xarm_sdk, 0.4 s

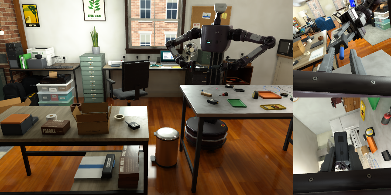R 428 9 305, 12 99 -4, -22 -2 -98, 24. L 377 101 316, 46 -88 -9, -81 -37 -45, 30. Base. Camera 2336 673 710, -78 -53 -34, -57 82 1
right.set_servo_cartesian([428.4, 9.4, 305.4, -92.6, 12.5, -7.6])
right.set_gripper_position(182)
left.set_servo_cartesian([377.0, 101.1, 315.9, -101.3, -62.8, -142.6])
left.set_gripper_position(235)
base.move(0.0, 0.0, 0.0)

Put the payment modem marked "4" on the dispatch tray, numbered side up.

right.set_servo_cartesian([428.7, 10.3, 302.2, -93.1, 10.8, -8.2])
right.set_gripper_position(0)
left.set_servo_cartesian([376.7, 121.1, 306.7, -125.5, -65.7, -120.1])
left.set_gripper_position(544)
base.move(0.0, -0.3, 0.0)
